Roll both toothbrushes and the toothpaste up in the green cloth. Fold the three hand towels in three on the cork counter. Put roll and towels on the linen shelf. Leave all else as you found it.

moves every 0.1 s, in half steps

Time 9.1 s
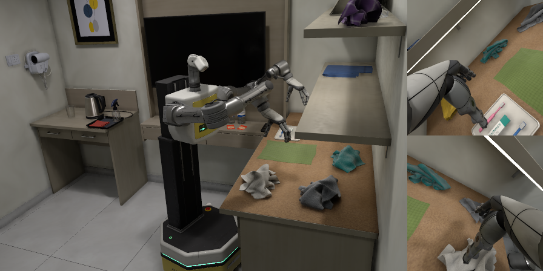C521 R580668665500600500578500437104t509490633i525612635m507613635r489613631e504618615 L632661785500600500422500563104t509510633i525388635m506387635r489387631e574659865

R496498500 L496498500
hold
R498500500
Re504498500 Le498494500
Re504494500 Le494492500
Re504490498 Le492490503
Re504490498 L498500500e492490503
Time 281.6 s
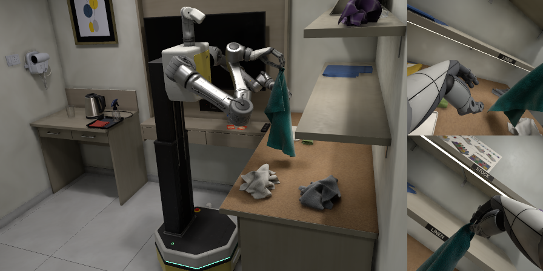C521 R586586689565575486573433484002t519551633i525570635m508570637r489563632e532623635 L604648764483549415403508524045t514480634i525419635m507418635r489418632e537612882

Rt503526486
Rt503526486
Rt503526486
Rt503526486
Rt503526486
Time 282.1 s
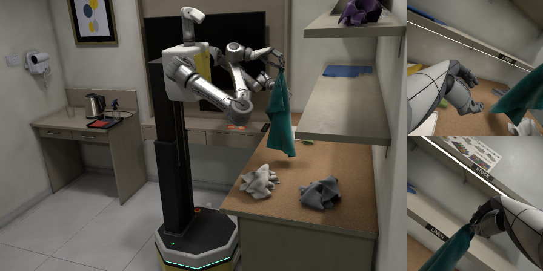C521 R586586689565575486573434484002t519551633i525570635m508570637r489563632e532623635 L604648764483549415403508524045t514480634i525419635m507418635r489418632e537612882

Rt503526486
Rt503526486
Rt503526486
Rt503526486
Rt503526486
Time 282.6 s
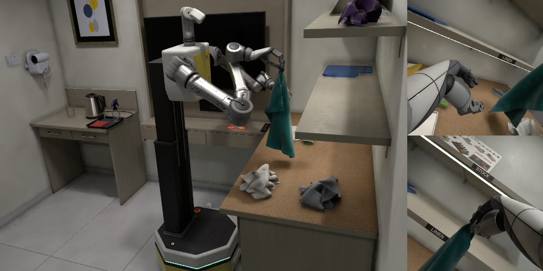C521 R586586689565575486573434484002t519551633i525570635m508570637r489563632e532623635 L604648764483549415403508524045t514480634i525419635m507418635r489418632e537612882

Rt503526486
Rt503526486
Rt503526486
Rt503526486
Rt503526486
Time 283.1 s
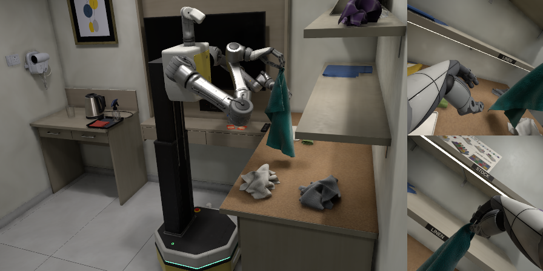C521 R586586689565575486573434484002t519551633i525570635m508570637r489563632e532623635 L604648764483549415403508524045t514480634i525419635m507418635r489418632e537612882

Rt503526486
Rt503526486
Rt503526486
Rt503526486
Rt503526486
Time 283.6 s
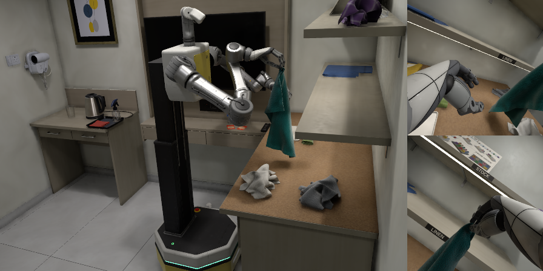C521 R586586689565575486573433484002t519551633i525570635m508570637r489563632e532623635 L604648764483549415403508524045t514480634i525419635m507418635r489418632e537612882

Rt503526486
Rt503526486
Rt503526486
Rt503526486
Rt503526486
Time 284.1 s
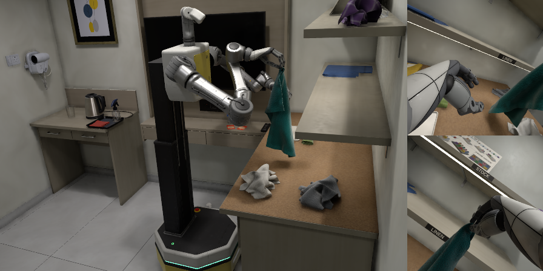C521 R586586689565575486573434484002t519551633i525570635m508570637r489563632e532623635 L604648764483549415403508524045t514480634i525419635m507418635r489418632e537612882

Rt503526486
Rt503526486
Rt503526486
Rt503526486
Rt503526486
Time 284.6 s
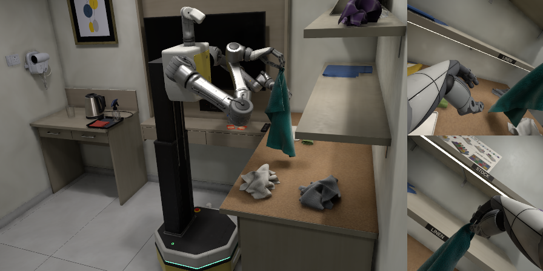C521 R586586689565575486573434484002t519551633i525570635m508570637r489563632e532623635 L604648764483549415403508524045t514480634i525419635m507418635r489418632e537612882

Rt503526486
Rt503526486
Rt503526486
Rt503526486
Rt503526486
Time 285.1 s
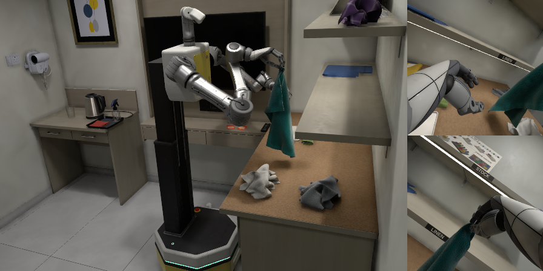C521 R586586689565575486573433484002t519551633i525570635m508570637r489563632e532623635 L604648764483549415403508524045t514480634i525419635m507418635r489418632e537612882

Rt503526486
Rt503526486
Rt503526486
Rt503526486
Rt503526486
Rt503526486
Rt503526486
Rt503526486
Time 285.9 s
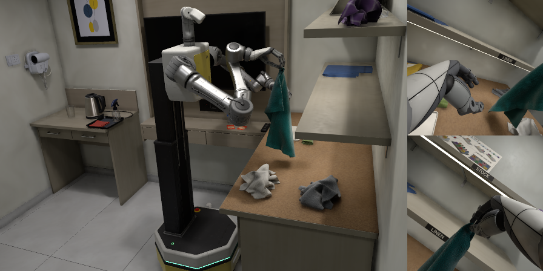C521 R586586689565575486573433484002t519551633i525570635m508570637r489563632e532623635 L604648764483549415403508524045t514480634i525419635m507418635r489418632e537612882

Rt503526486
Rt503526486
Rt503526486
Rt503526486 L498500498500498500500t499503500i500497500m500497500r500496500
Rt503526486 L496504494t499507500i500493500m500493500r500493500
